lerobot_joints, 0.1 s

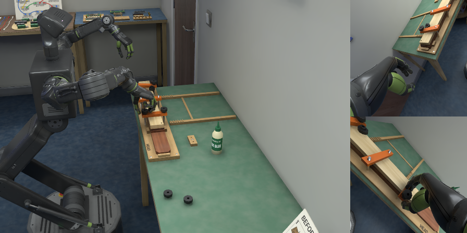R joints 132 53 -126 135 70 -59 74, 404 -162 101, 0 -1 -100, 97 23 0, 36, tips 15 21 124, 24 73 125, 7 72 125, -10 40 66, -21 39 60. L joints 123 97 -100 106 108 -79 -23, 370 438 152, 0 0 -100, -82 57 0, 26, tips 15 -26 124, 24 -67 126, 6 -67 126, -10 -40 66, -21 -39 59. Torso joints 337. Base. Camera 234 -1685 916, 17 86 -48, 98 -20 0
{"right_j1.pos": 132.4, "right_j2.pos": 52.7, "right_j3.pos": -125.5, "right_j4.pos": 135.2, "right_j5.pos": 70.4, "right_j6.pos": -58.8, "right_j7.pos": 74.2, "right_grip.pos": 38, "right_thumb_x.pos": 15.1, "right_thumb_y.pos": 21.1, "right_thumb_z.pos": 124.2, "right_index_x.pos": 23.7, "right_index_y.pos": 72.7, "right_index_z.pos": 125.0, "right_middle_x.pos": 6.7, "right_middle_y.pos": 72.4, "right_middle_z.pos": 125.0, "right_ring_x.pos": -10.2, "right_ring_y.pos": 40.0, "right_ring_z.pos": 65.9, "right_little_x.pos": -21.0, "right_little_y.pos": 39.3, "right_little_z.pos": 59.5, "left_j1.pos": 123.5, "left_j2.pos": 97.2, "left_j3.pos": -100.0, "left_j4.pos": 106.1, "left_j5.pos": 107.8, "left_j6.pos": -79.5, "left_j7.pos": -23.4, "left_grip.pos": 27, "left_thumb_x.pos": 14.5, "left_thumb_y.pos": -26.2, "left_thumb_z.pos": 124.0, "left_index_x.pos": 23.8, "left_index_y.pos": -67.2, "left_index_z.pos": 125.6, "left_middle_x.pos": 5.9, "left_middle_y.pos": -67.3, "left_middle_z.pos": 125.7, "left_ring_x.pos": -9.7, "left_ring_y.pos": -40.4, "left_ring_z.pos": 65.9, "left_little_x.pos": -20.9, "left_little_y.pos": -39.4, "left_little_z.pos": 59.4, "t1.pos": 336.6, "forward.pos": 0.0, "left.pos": 0.0, "turn_left.pos": 0.0}

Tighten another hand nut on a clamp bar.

{"right_j1.pos": 132.1, "right_j2.pos": 58.2, "right_j3.pos": -127.0, "right_j4.pos": 130.9, "right_j5.pos": 81.5, "right_j6.pos": -47.0, "right_j7.pos": 42.5, "right_grip.pos": 38, "right_thumb_x.pos": 15.0, "right_thumb_y.pos": 21.3, "right_thumb_z.pos": 124.2, "right_index_x.pos": 23.7, "right_index_y.pos": 72.8, "right_index_z.pos": 125.0, "right_middle_x.pos": 6.7, "right_middle_y.pos": 72.4, "right_middle_z.pos": 125.0, "right_ring_x.pos": -10.2, "right_ring_y.pos": 40.0, "right_ring_z.pos": 66.0, "right_little_x.pos": -21.1, "right_little_y.pos": 39.4, "right_little_z.pos": 59.0, "left_j1.pos": 123.4, "left_j2.pos": 97.2, "left_j3.pos": -100.0, "left_j4.pos": 106.1, "left_j5.pos": 107.8, "left_j6.pos": -79.5, "left_j7.pos": -23.4, "left_grip.pos": 28, "left_thumb_x.pos": 14.7, "left_thumb_y.pos": -26.1, "left_thumb_z.pos": 124.1, "left_index_x.pos": 23.8, "left_index_y.pos": -67.2, "left_index_z.pos": 125.5, "left_middle_x.pos": 5.9, "left_middle_y.pos": -68.0, "left_middle_z.pos": 125.6, "left_ring_x.pos": -9.7, "left_ring_y.pos": -40.6, "left_ring_z.pos": 65.9, "left_little_x.pos": -21.4, "left_little_y.pos": -39.4, "left_little_z.pos": 58.9, "t1.pos": 336.5, "forward.pos": -0.1, "left.pos": 0.1, "turn_left.pos": 0.0}
